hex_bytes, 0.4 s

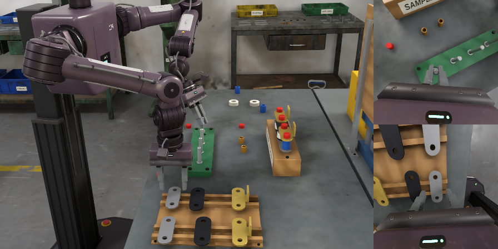R -62 623 974, 0 100 0, -100 0 9, 51. L 33 611 1368, 37 88 -28, -59 0 -81, 11. Base. Camera 684, -2 41 91, 100 4 0

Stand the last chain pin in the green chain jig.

8008008008008008008978107EF809800800800FFF800800800
